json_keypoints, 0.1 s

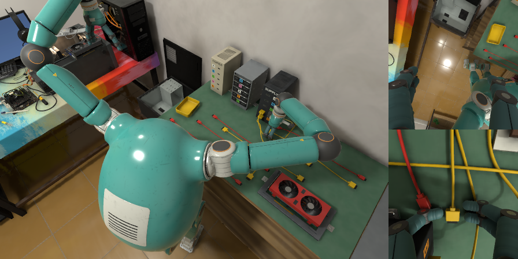R 477 -371 800, 2 2 -100, -97 22 -1, 33, tips 0 -25 129, 12 23 131, -12 26 130. L 329 390 1221, 0 0 -100, 0 -100 0, 126, tips 0 75 145, 12 -74 147, -12 -74 147. Base. Camera -296 -333 1722, 55 28 -79, 41 -91 -4
{"right": {"points": [474.7, -374.3, 920.4, 502.3, -377.3, 800.8, 450.8, -365.5, 800.2], "thumb": [0.0, -25.4, 129.1], "index": [11.5, 23.5, 130.6], "middle": [-11.5, 25.6, 130.4]}, "left": {"points": [328.5, 389.6, 1340.7, 328.6, 316.5, 1220.8, 328.5, 462.6, 1220.7], "thumb": [0.0, 75.1, 145.4], "index": [11.5, -74.1, 146.5], "middle": [-11.5, -74.1, 146.5]}, "base": [0.0, 0.0, 0.000]}

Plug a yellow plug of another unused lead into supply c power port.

{"right": {"points": [475.4, -375.2, 919.4, 503.9, -378.4, 799.6, 450.0, -366.0, 799.2], "thumb": [0.0, -27.5, 130.2], "index": [11.5, 24.1, 130.7], "middle": [-11.5, 26.8, 130.6]}, "left": {"points": [328.8, 389.2, 1340.7, 328.9, 316.1, 1220.7, 328.9, 462.2, 1220.7]}, "base": [0.1, 0.0, 0.000]}
